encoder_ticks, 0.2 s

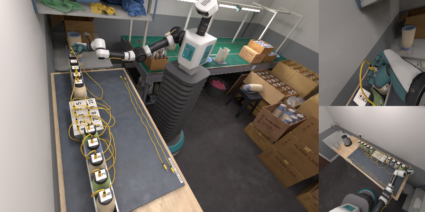R joints 49 22 51 -27 -52 114, 687 -565 214, 81 -12 -57, -14 -99 1, 7, tips 18 32 106, 18 62 107, 7 45 62, -10 43 56, -22 42 51. Torso joints 427. Base. Camera 1122 546 870, -62 -39 -68, -68 71 21
2610,2304,2625,1736,1451,3349,7,18,32,106,18,62,107,7,45,62,-10,43,56,-22,42,51,427,0,0,2048

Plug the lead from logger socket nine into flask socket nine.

2610,2302,2613,1723,1467,3375,8,18,31,107,18,63,108,7,43,69,-10,42,60,-22,41,54,427,0,0,2048
